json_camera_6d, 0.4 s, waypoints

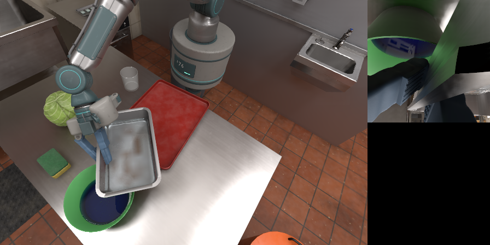R -242 115 577, 22 94 28, 97 -24 3, 3. Camera 693, 10 -56 -82
{"arm": {"position": [-0.242, 0.115, 0.577], "rotation": [-0.090, -0.263, 0.961, 0.971, -0.237, 0.026], "gripper": 0.003}}

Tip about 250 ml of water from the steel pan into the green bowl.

{"arm": {"position": [-0.242, 0.113, 0.574], "rotation": [-0.101, -0.239, 0.966, 0.973, -0.228, 0.046], "gripper": 0.000}}
